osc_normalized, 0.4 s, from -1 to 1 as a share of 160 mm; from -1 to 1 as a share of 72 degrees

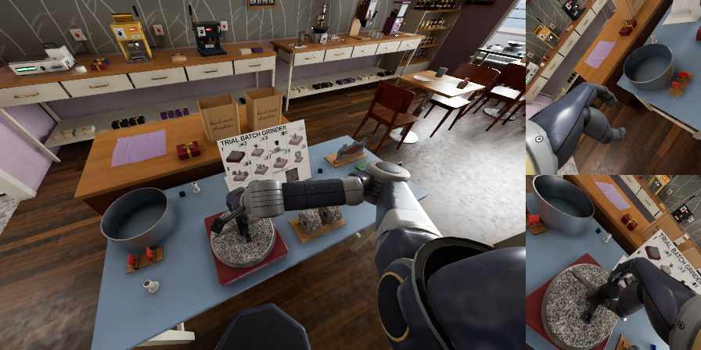R 404 -4 198, 0 0 -100, 91 41 0, 30, tips 10 24 124, 25 68 125, 8 71 125, -10 43 56, -22 42 51. L 371 601 285, -2 -1 -100, -97 25 2, 52, tips 15 -14 125, 24 -80 125, 6 -80 125, -10 -40 66, -22 -39 60. Base. Camera 110 -14 691, 67 -15 -73, -21 -98 0

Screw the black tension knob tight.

[-0.001, 0.000, 0.005, 0.001, -0.005, -0.186, 0.70, 0.021, 0.005, -0.004, 0.000, 0.000, 0.000, -0.002, -0.006, -0.005, 0.000, 0.000, 0.000, 0.000, 0.000, 0.000, 0.001, 0.002, -0.001, 0.000, 0.000, 0.000, -0.07, 0.000, 0.000, 0.000, 0.000, 0.000, 0.000, 0.000, 0.000, 0.000, 0.000, 0.000, 0.000, 0.000, 0.000, 0.000, 0.000, 0.000, 0.000]
